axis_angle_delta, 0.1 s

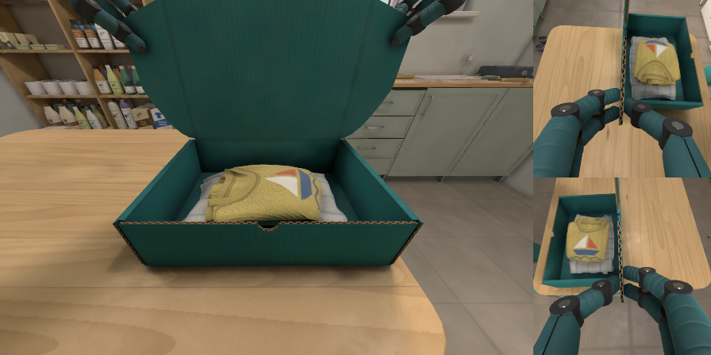R 531 -196 244, 0 65 -76, 100 0 1, 0, tips 0 -8 145, 12 7 146, -12 7 147. L 530 192 236, 0 -64 -77, -100 0 0, 0, tips 0 7 145, 12 -9 147, -12 -8 147. Base. Head 0 34. Camera 196 0 218, 82 0 -57, 0 -100 0

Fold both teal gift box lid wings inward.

right position: -0.2 0.0 0.0; rotation: 0.00 0.00 -1.00 2.0; gripper: 0.0; thumb: 0.0 1.0 -0.5; index: 0.0 -0.7 -0.3; middle: 0.0 -1.0 -0.4
left position: -0.2 0.0 0.0; rotation: 0.00 0.00 1.00 2.0; thumb: 0.0 -1.0 -0.5; index: 0.0 0.8 -0.3; middle: 0.0 0.8 -0.3
base: 0.0 0.0 0.0
